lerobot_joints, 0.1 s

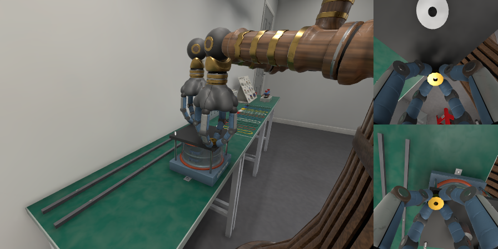R joints -31 1 9 98 0 -98 -125, 510 -72 972, 0 0 -100, -83 56 0, 24, tips 0 -21 179, 22 0 179, 1 22 179, -21 0 180. L joints -7 -19 -17 115 -5 -96 111, 356 79 970, 0 0 -100, -3 -100 0, 25, tips 0 22 178, 23 0 178, 0 -22 178, -21 0 178. Torso joints 706. Camera 155 545 1205, 51 -79 -34, -84 -55 1
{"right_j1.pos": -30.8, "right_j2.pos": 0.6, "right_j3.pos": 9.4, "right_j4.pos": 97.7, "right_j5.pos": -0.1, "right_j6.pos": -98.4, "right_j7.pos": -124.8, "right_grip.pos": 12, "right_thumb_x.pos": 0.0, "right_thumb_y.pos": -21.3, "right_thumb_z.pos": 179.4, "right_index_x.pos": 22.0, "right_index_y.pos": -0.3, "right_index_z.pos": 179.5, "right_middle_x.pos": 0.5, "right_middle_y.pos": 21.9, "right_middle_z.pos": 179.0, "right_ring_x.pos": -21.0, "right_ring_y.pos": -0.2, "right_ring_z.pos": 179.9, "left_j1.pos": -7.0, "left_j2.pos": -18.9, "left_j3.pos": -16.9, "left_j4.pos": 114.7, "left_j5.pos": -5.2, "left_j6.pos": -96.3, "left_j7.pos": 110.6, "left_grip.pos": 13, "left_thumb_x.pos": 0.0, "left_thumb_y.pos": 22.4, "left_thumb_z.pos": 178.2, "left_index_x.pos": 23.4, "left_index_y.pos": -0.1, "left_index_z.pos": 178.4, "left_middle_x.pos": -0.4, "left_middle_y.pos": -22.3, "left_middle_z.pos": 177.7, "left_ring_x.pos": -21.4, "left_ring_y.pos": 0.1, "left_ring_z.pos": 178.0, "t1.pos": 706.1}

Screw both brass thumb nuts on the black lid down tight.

{"right_j1.pos": -30.7, "right_j2.pos": 0.6, "right_j3.pos": 9.3, "right_j4.pos": 97.7, "right_j5.pos": 0.0, "right_j6.pos": -98.4, "right_j7.pos": -113.5, "right_grip.pos": 4, "right_thumb_x.pos": 0.0, "right_thumb_y.pos": -9.8, "right_thumb_z.pos": 173.4, "right_index_x.pos": 5.2, "right_index_y.pos": -0.2, "right_index_z.pos": 170.6, "right_middle_x.pos": -0.5, "right_middle_y.pos": 6.5, "right_middle_z.pos": 171.1, "right_ring_x.pos": -4.2, "right_ring_y.pos": -0.2, "right_ring_z.pos": 171.1, "left_j1.pos": -9.2, "left_j2.pos": -18.7, "left_j3.pos": -15.3, "left_j4.pos": 114.8, "left_j5.pos": -4.6, "left_j6.pos": -96.6, "left_j7.pos": 100.9, "left_grip.pos": 5, "left_thumb_x.pos": 0.0, "left_thumb_y.pos": 15.2, "left_thumb_z.pos": 173.5, "left_index_x.pos": 10.5, "left_index_y.pos": 0.7, "left_index_z.pos": 171.7, "left_middle_x.pos": 0.6, "left_middle_y.pos": -11.8, "left_middle_z.pos": 172.2, "left_ring_x.pos": -11.4, "left_ring_y.pos": 0.1, "left_ring_z.pos": 172.5, "t1.pos": 706.3}
